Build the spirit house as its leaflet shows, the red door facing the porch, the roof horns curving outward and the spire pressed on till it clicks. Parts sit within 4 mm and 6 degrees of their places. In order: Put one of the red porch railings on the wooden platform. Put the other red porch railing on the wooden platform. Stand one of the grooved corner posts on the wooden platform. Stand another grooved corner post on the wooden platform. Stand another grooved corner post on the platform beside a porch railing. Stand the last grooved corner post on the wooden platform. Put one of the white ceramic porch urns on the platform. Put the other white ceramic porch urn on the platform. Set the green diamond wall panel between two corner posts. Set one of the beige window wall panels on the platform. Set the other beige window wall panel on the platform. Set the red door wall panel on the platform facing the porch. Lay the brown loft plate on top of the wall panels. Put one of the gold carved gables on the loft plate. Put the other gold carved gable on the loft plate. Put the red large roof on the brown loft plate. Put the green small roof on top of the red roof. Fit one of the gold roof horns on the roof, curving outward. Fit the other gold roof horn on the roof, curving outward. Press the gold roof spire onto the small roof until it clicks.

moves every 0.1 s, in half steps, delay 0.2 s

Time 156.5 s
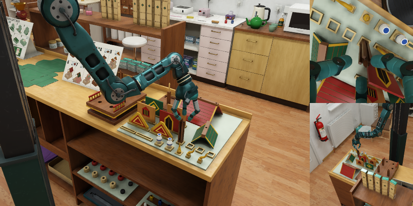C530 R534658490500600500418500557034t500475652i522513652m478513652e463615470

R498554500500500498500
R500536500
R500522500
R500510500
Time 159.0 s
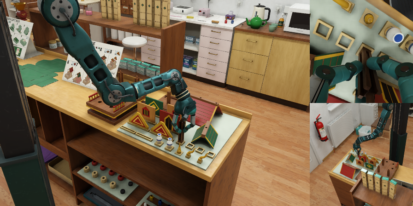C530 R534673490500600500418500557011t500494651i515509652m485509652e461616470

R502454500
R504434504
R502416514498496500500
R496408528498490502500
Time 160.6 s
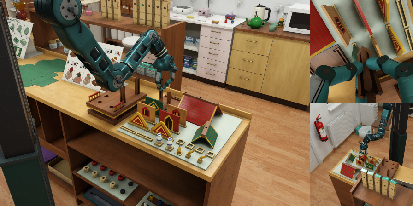C530 R508642538498600499400498495011t500494651i515509652m485509652e456612489

R420500568500466502500
R418500564500466500500
R414500560502466500500
R412500556502466502500
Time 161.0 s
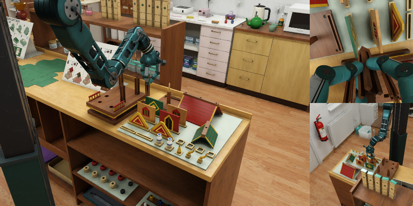C530 R491642553498600498405497470011t500494651i515509652m485509652e449611495

R410500552500466502500
R406498548500466502500
R404500542502468502500
R402500538502466502500
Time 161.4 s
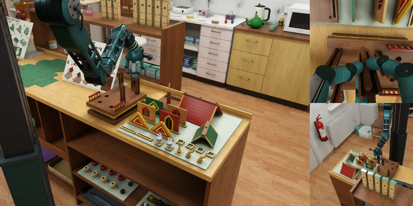C530 R471642564498600497416497447011t500494651i515509652m485509652e441610498

R400500534500466502500
R400502530500468502500
R408518522502470500500
R422534516502474500500
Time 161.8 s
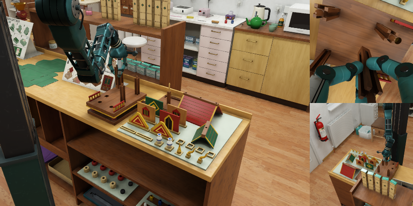C530 R449642572498600497431496427011t500494651i515509652m485509652e433610501

R450548508500484502500
R476550504500494502500
R494540500
R500526500
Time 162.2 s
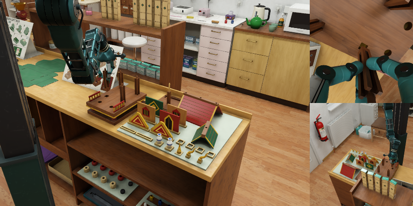C530 R437651574498600497441496419011t500494651i515509652m485509652e429611499

R502512500
hold
hold
R500500500
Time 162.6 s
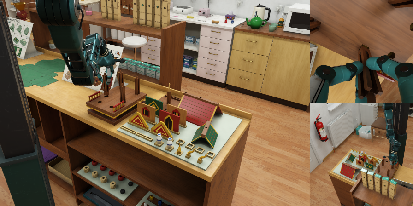C530 R437655574498600497441497419011t500494651i515509652m485509652e429612498

R500504500500498502500t500506497i487493493
R502506500498498502500
R502506500
R500504500
R500506500
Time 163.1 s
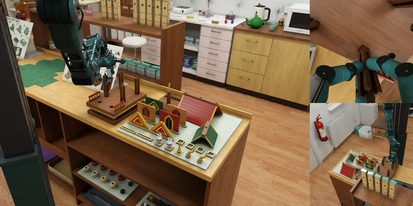C530 R438656574497600496442495419011t500494651i515509652m485509652e429612498

R500510498
R500512498
R500510500
R500510500
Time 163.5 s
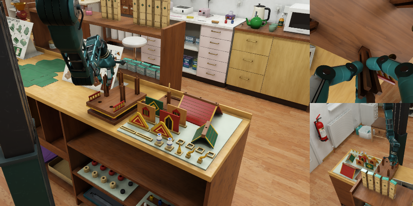C530 R438658574497600496442495419011t500494651i515509652m485509652e429612497

R500510500
R500510500
R500510500
R500510500
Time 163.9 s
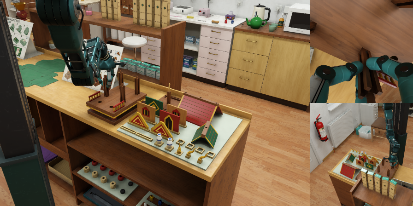C530 R438660574497600496442495419011t500494651i515509652m485509652e429612497

R500510500
R500506500
hold
hold
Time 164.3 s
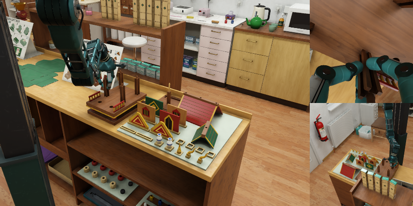C530 R438662574497600496442495419011t500494651i515509652m485509652e429612497

Rt500503498i493497497m507496497
Rt500499500i499500500m501500500
Ri501500500m499500500
Rt500498500i501501500m499501500
Rt500498500i502501500m498501500
Rt500497500i502501500m498501500
Rt500487501i508505500m492505500
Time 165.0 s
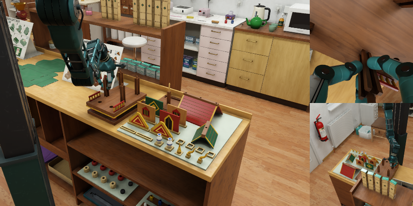C530 R438662574497600496442495419015t500492651i517510652m483510652e429612497

Rt500485501i507504500m493504500
Ri504502500m496503500
Ri500500501m500500501
R500494500t500498500i498499500m502499500
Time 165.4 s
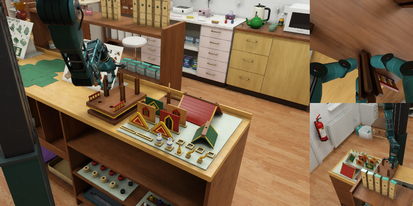C530 R438662574497600496442495419034t500479652i524514652m476514652e429612497

R500482500
R500464500
R500442500
R506422498
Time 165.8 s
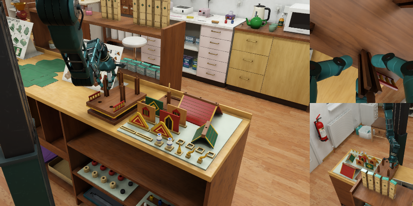C530 R438660574497600496442495419034t500476652i522513652m478513652e429612497

R518410498498504500500
R542422490498510500500
R574452480500518498500
R594486470500524498500
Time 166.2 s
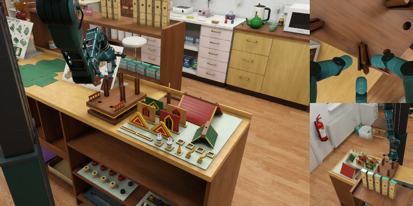C530 R440642574497600497440496420034t500475652i522513652m478513652e431609501

R598512462500526500500
R596524458500524500500
R594528454500524498500
R590528450500526498500
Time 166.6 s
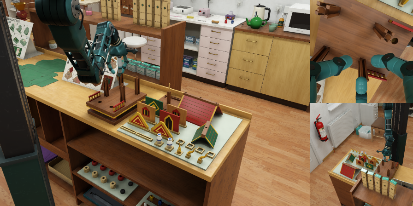C530 R460641567497600497427496431034t500475652i522513652m478513652e438611497

R588528444500526498500
R584526440500526498500
R582526436500526498500
R578526430500526498500
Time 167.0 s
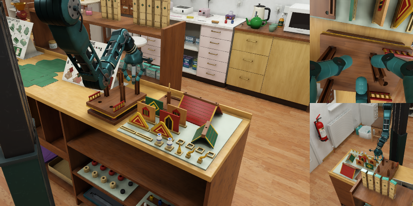C530 R479647556497600498416497446034t500475652i522513652m478513652e444614490

R574526426500526498500
R570526424500526498500
R564526420500526498500
R560526416500528498500
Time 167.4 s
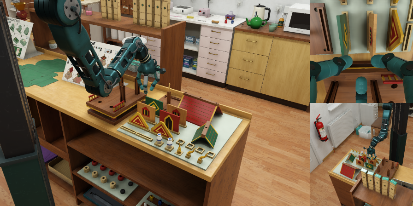C530 R496652540497600499407497464034t500475652i522513652m478513652e448617481

R556524412500528498500
R550524408498528498500
R544524406498528498500
R540524404500528496500
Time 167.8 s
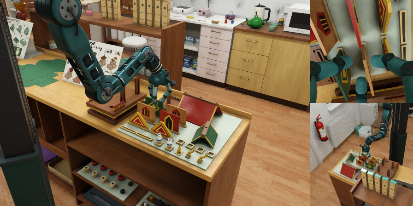C530 R509658522498600500401498484034t500475652i522513652m478513652e449620473

R534524402500528496500
R526524400498528498500
R520522398498528498500
R514524408500526498500
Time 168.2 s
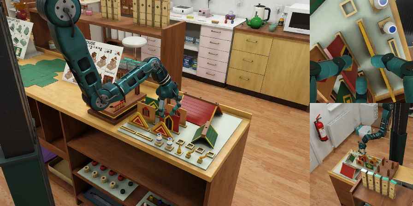C530 R517663501499600500400499505034t500475652i522513652m478513652e446622465

R508528424500522500500
R504528450498514500500
R502530474
R500524492498502498500
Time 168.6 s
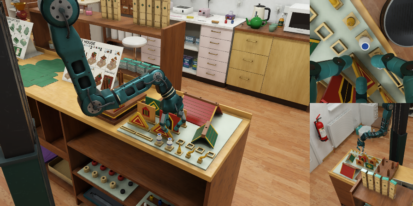C530 R519669482499600501403499523034t500475652i522513652m478513652e443623459

hold
hold
R500500500
hold
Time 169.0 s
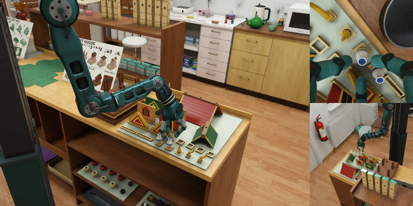C530 R519673480500600500403500525034t500475652i522513652m478513652e442623459

R500510500
R498528500t500504499i495497498m505497498
R498536500t500502500i499499500m501499500
R498530500t500502499i498499499m502499499
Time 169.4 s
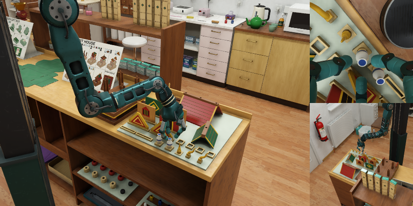C530 R519675480500600499403500525032t500476652i521512652m479512652e442623459

R500516500t500505498i493496497m507496497
R500506500t500500501i499500500m501500500
Rt500503499i496498499m504498499
Rt500497502i504502503m496502503
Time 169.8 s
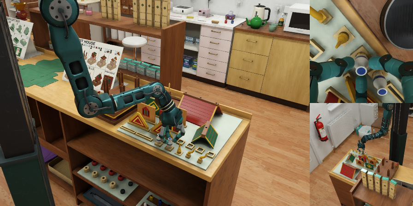C530 R519680480500600499403500525021t500480651i516509650m484509650e441623459

Ri503502502m497502502
Rt500502501i499499502m501499502
R500500500t500505500
Rt500505500i496497500m504497500
Rt500505500i495497500m505497500
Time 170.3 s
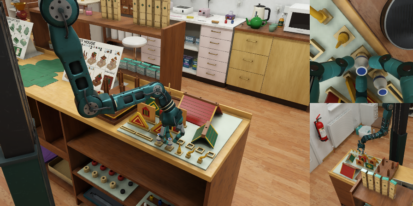C530 R519680480500600500403501525022t500481652i517510653m483510653e441623459

Rt500505500i495497500m505497500
Rt500505500i495497500m505497500
Rt500505500i495497500m505497500
Rt500503498i495497497m505497497
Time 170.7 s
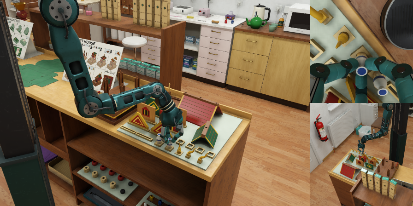C530 R519680480500600500403501525012t500487653i512507653m487507653e441623459

Rt500506496i491495494m509495494
Rt500510494i487492491m513492491
R500494500
R500482500
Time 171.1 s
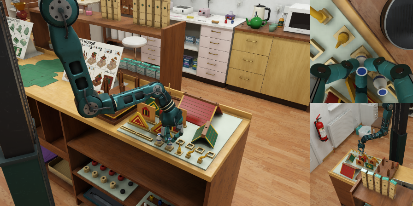C530 R519680480500600500403500525009t500488652i511507653m489507653e441623459

R500464502t500509496
R502442502
R492424512500494502500
R476414526500486502500
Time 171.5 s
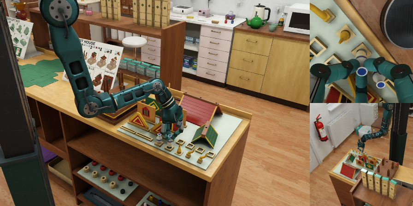C530 R519672481501600500403501525009t500488652i511506652m489507652e442623459

R456424540500476500500
R438446550500468500500
R428468556500464502500
R428482558500462502500
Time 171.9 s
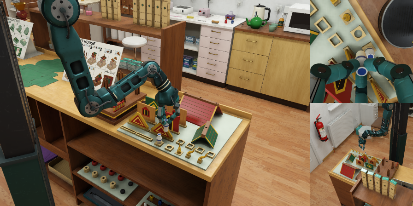C530 R511656488501600500400501509009t500488652i511506652m489507652e439623459

R430490558500460502500
R430494560500460502500
R430494562502462502500
R430494560502462502500
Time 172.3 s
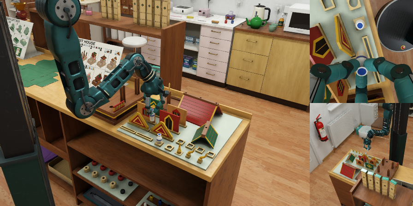C530 R495653501501600499402501479009t500488652i511506652m489507652e434624458

R430494560502462502500
R432494560500462502500
R432494560500462502500
R432494562502464502500
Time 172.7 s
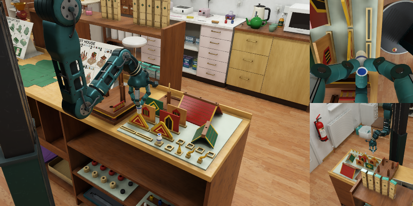C530 R480652514501600500412500453009t500488652i511506652m489507652e432624457

R432494562502462500500
R432492560502462500500
R430492560502462502500
R430492560500462502500
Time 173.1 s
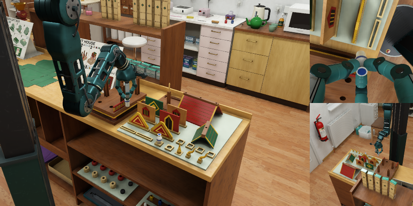C530 R466650527501600500429501430009t500488652i511506652m489507652e432624460

R434502558500464502500
R438518556502466502500
R452536544502474502500
R472548526500484500500
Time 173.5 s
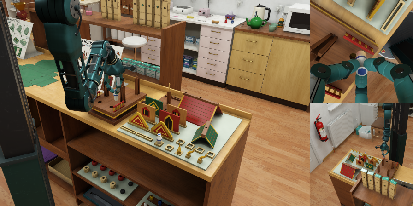C530 R451651540500600500450500413009t500488652i511506652m489507652e432623467

R488548508
R496536500502498502500
R500520498
hold
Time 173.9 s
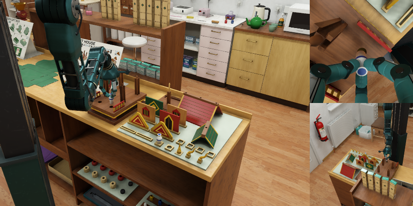C530 R447661544500600500457500410009t500488652i511506652m489507652e431623466

hold
hold
R500502500498500500500
R500504500494500502500
R500504500494500502500
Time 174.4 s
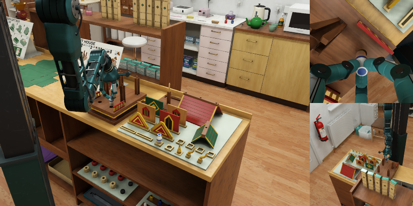C530 R447662544500600500457500410009t500488652i511506652m489507652e431623465

R500506500
hold
hold
R500502500
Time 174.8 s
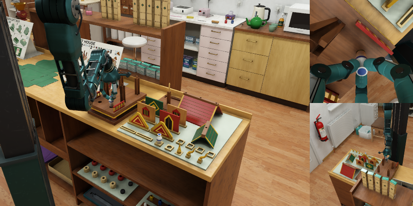C530 R447663543499600497457497410009t500488652i511506652m489507652e431623466

R500508500
R500510500
R500510500
R500512500
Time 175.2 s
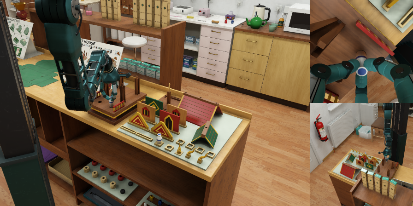C530 R447664543499600497457497410009t500488652i511506652m489507652e431623466

R500512500
R500510500
R500510500
R500510500
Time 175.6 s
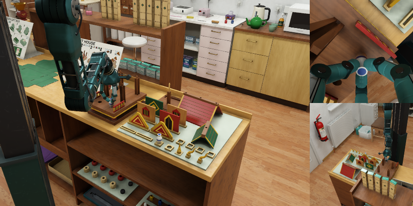C530 R447666543499600497457497410009t500488652i511506652m489507652e431623466

R500510500
R500508500
hold
hold
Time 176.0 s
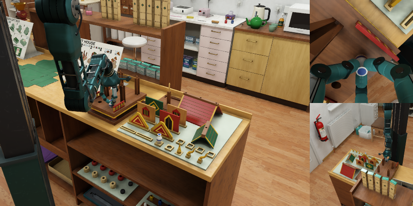C530 R447668543499600497457497410009t500488652i511506652m489507652e431623465

Rt500504498i494496497m506496497
Rt500501500i499500500m501500500
Rt500499500i501500500m499500500
Rt500498500i501501500m499501500
Rt500498500i502501500m498501500
Rt500497500i502501500m497501500
Rt500492500i506504500m494504500
hold
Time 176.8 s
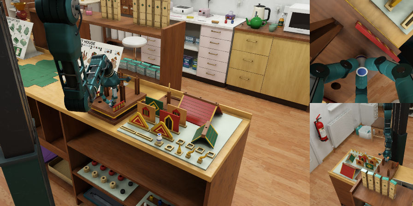C530 R447669543499600497457497410015t500485652i514508653m486508653e431623465

Rt500496500i504502500m497502500
hold
R502494500
R502482500
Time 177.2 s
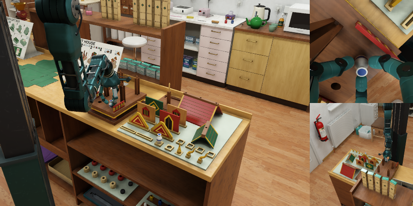C530 R447669543499600497457497410026t500478652i519511653m481511653e431623465

R502464502
R502442504500502500500
R512424496498508500500
R528414482498516500500
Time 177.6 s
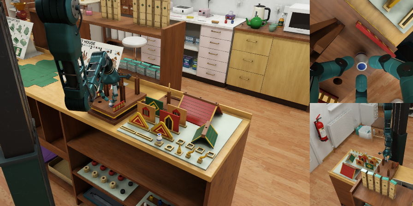C530 R447661544499600498456497410026t500479652i519511653m481511653e431623467

R542430466500526500500
R552458452500534500500
R556490442498536500500
R556510440498538498500
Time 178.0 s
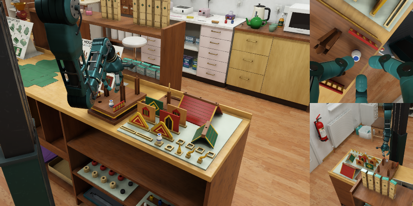C530 R455647537498600498441498419026t500479652i519511653m481511653e433623469

R556522442500538498500
R556528446500538498500
R558530448498538498500
R558532446498538498500
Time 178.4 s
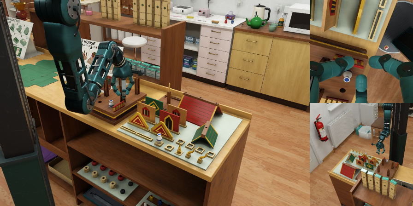C530 R468651525498600499421498439026t500479652i519511653m481511653e432624461

R558532446500538498500
R556532446500538498500
R558532448500538496500
R558532448500538496500
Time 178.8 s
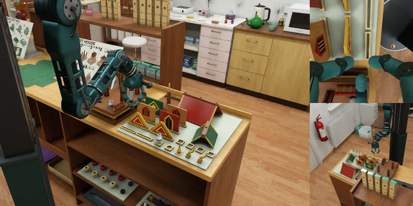C530 R480657513498600499407498464026t500479652i519511653m481511653e431624456

R558532448500536498500
R558532448500536498500
R558530448498538498500
R558530446498538498500
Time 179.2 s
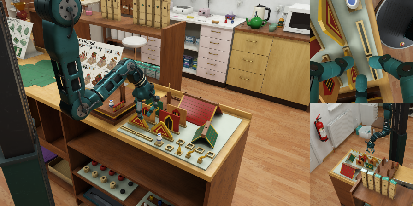C530 R493665502499600500400499491026t500479652i519511653m481511653e431624455

R554528452500534498500
R546524458500530498500
R534518468500524498500
R524514478498516498500
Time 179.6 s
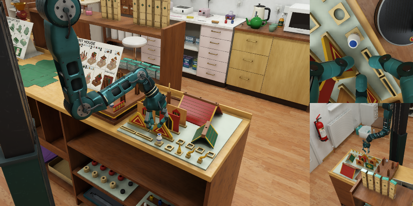C530 R504671491499600500401499517026t500479652i519511653m481511653e434624457

R514508488498510498500
R506502494
hold
hold
